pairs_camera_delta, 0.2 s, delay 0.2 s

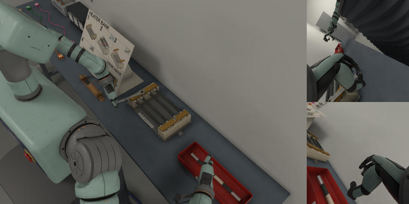R 193 235 929, 25 -1 97, 26 -96 -8, 28, tips 13 11 90, 13 67 92, 5 36 63. L -187 13 1233, 12 62 77, -53 -62 58, 7, tips 14 -25 91, 16 -51 93, 6 -38 53. Base. Camera 1011, -1 -64 -77

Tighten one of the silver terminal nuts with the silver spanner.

R: position x=+0 y=+0 z=+0 grip=-1 thumb thumb_x=+0 thumb_y=+0 thumb_z=+1 index index_x=+0 index_y=+0 index_z=+0 middle middle_x=+0 middle_y=+0 middle_z=+0 | L: position x=+4 y=-3 z=+2 rotation rx=+0.0 ry=+0.0 rz=-0.1 grip=-7 thumb thumb_x=+3 thumb_y=-18 thumb_z=-11 index index_x=+3 index_y=+19 index_z=-13 middle middle_x=+0 middle_y=+0 middle_z=+0 | base forward=+0 left=+0 turn_left=+0.0
